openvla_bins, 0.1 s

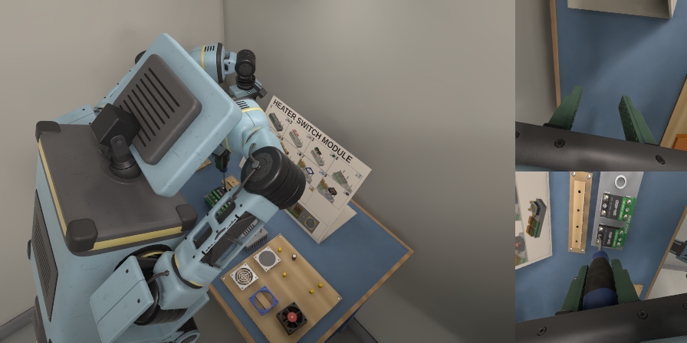R -106 -31 1034, -10 61 79, -48 66 -57, 29. L -47 -230 1301, -3 64 76, -85 38 -36, 51. Base. Camera 973, 4 -64 -76

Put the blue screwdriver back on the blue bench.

129 124 123 128 126 126 0 128 128 128 128 128 128 117 128 128 128
